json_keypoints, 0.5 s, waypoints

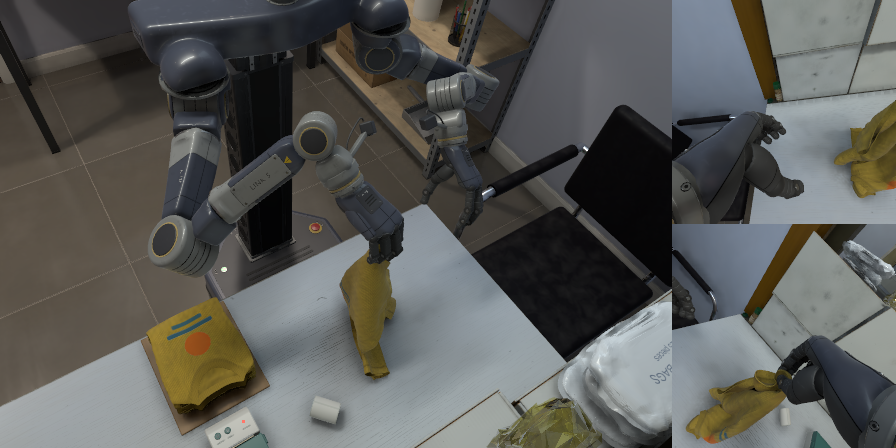R 500 -54 303, 16 6 -99, 93 34 17, 0, tips 15 46 121, 18 61 126, 4 59 125, -12 53 122, -28 55 109. L 449 155 218, 15 -44 -89, -96 -29 -2, 77, tips 15 -1 124, 21 -93 125, 4 -93 125, -12 -91 122, -28 -92 108. Base. Camera 875 -441 1070, -48 36 -80, 52 85 7
{"right": {"points": [481.2, -61.5, 421.3, 490.7, -57.8, 301.3, 509.2, -51.0, 304.6], "thumb": [14.7, 45.8, 120.7], "index": [18.2, 60.5, 125.6], "middle": [4.0, 58.8, 125.0], "ring": [-12.3, 53.2, 122.1], "little": [-28.0, 54.7, 109.2]}, "left": {"points": [430.6, 207.6, 324.2, 402.6, 141.3, 216.7, 495.3, 169.6, 218.8], "thumb": [15.1, -1.2, 124.2], "index": [21.2, -93.0, 125.3], "middle": [4.2, -93.3, 125.5], "ring": [-12.3, -90.8, 121.5], "little": [-27.7, -91.8, 108.0]}, "base": [0.0, 0.0, 0.000]}

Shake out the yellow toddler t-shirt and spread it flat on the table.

{"right": {"points": [481.3, -61.5, 421.2, 490.8, -57.9, 301.2, 509.3, -51.1, 304.5], "thumb": [18.8, 67.2, 109.2], "index": [19.4, 40.6, 117.6], "middle": [4.4, 50.5, 121.0], "ring": [-12.2, 53.5, 122.1], "little": [-27.9, 55.0, 109.2]}, "left": {"points": [404.5, 165.7, 300.5, 409.7, 81.5, 206.5, 478.4, 120.4, 208.6], "thumb": [15.2, -10.0, 124.4], "index": [21.2, -82.9, 125.4], "middle": [4.2, -83.3, 125.5], "ring": [-12.2, -81.8, 121.5], "little": [-27.6, -83.4, 109.0]}, "base": [0.0, 0.1, 0.000]}
